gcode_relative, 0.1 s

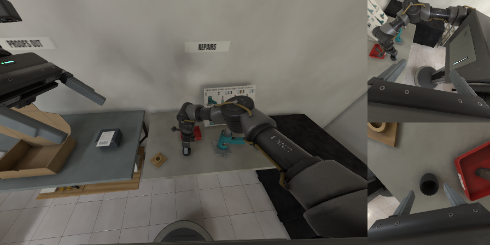R 577 -32 838, 0 -1 -100, 99 -17 0, 74. L 314 190 1343, -10 -74 -67, -99 1 13, 110. Base. Camera 132 -1 1497, 71 -2 -71, -2 -100 0

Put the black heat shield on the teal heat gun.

T1 G91 G1 X0.0 Y0.4 Z-1.3
